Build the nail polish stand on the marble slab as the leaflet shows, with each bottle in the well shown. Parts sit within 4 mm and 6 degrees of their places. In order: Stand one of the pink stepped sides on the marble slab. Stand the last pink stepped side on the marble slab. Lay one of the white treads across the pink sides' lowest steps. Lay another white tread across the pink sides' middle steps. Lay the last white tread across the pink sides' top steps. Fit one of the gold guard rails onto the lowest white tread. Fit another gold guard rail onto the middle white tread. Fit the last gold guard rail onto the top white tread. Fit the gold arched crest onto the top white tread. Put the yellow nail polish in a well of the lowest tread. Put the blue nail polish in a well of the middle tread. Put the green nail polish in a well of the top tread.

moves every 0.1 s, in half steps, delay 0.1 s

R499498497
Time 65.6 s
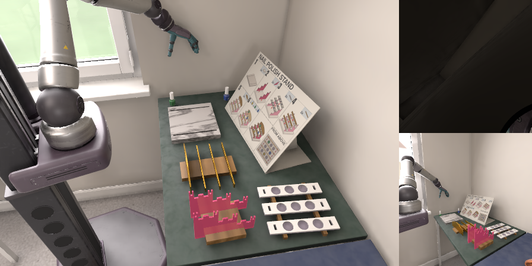C542 R478636536500600500593500537096t515488623i521606624m504606625r487607622l472604602e397548463

R502498479
R505498450
R511498412
R514498381
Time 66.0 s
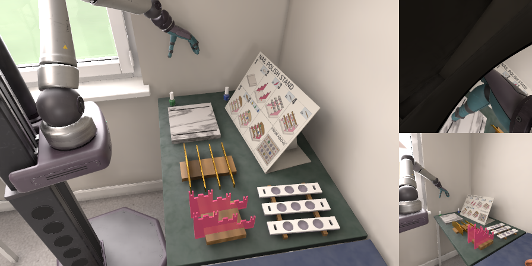C542 R478636532500600500593500537096t515488623i521606624m504606625r487607622l472604602e397547462

R515498375
R512500389
R508500419
hold
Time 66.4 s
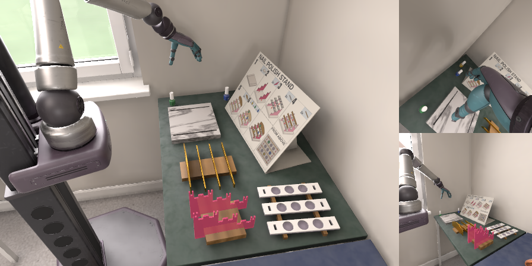C542 R481636514500600500593500537096t515488623i521606624m504606625r487607622l472604602e398540452

hold
R499498491
hold
hold
R499498497
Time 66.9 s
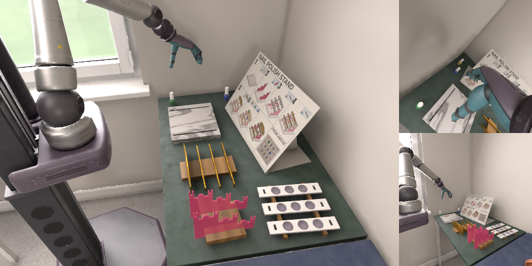C542 R481636510500600500593500537096t515488623i521606624m504606625r487607622l472604602e398538449

hold
hold
R499496497
hold
R500496496
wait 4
R499494497
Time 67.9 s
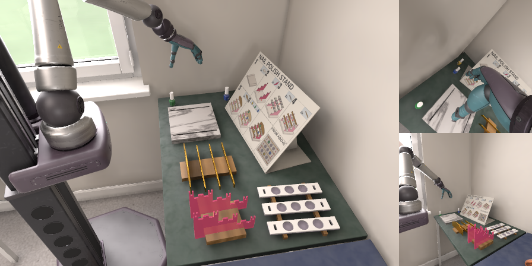C542 R481636510500600500593500537096t515488623i521606624m504606625r487607622l472604602e398537449

R499480497e497484501
R499460497e497466501
R499442497e496448499
R499432497e497442497
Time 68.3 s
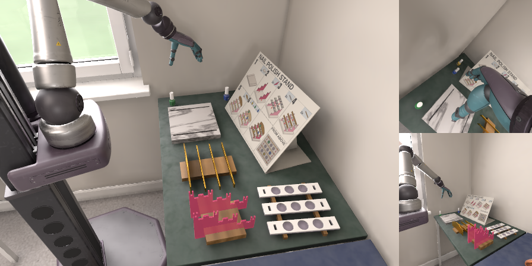C542 R481631510500600500593500537096t515488623i521606624m504606625r487607622l472604602e398533449

R499434497e499442497
R499438497e498444499
R499444497e499446502
R499452497e500448504
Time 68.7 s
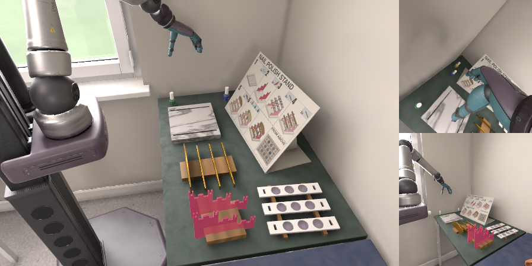C542 R481621510500600500593500537096t515488623i521606624m504606625r487607622l472604602e398524448

R499466497e501458509
hold
hold
hold
